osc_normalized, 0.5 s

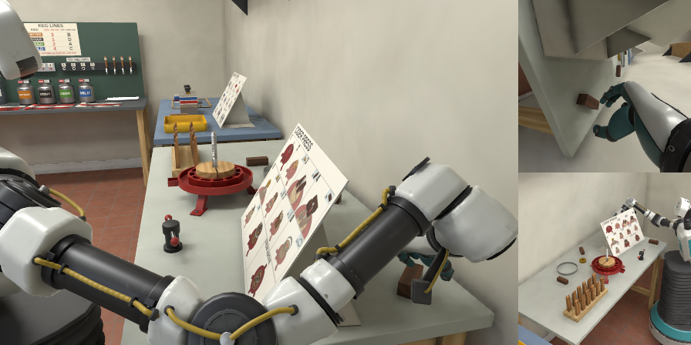R 578 -575 87, 62 -13 -78, 24 97 3, 46, tips 15 16 125, 24 77 126, 6 77 125, -10 40 66, -22 39 59. Base. Camera -31 -729 454, 70 63 -33, 67 -75 0

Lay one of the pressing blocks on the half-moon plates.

[0.092, 0.157, -0.139, -0.041, -0.105, 0.465, 0.04, 0.000, 0.000, 0.000, 0.000, 0.000, 0.000, 0.000, 0.000, 0.000, 0.000, 0.000, 0.000, 0.000, 0.000, 0.000, 0.000, 0.000, 0.000]
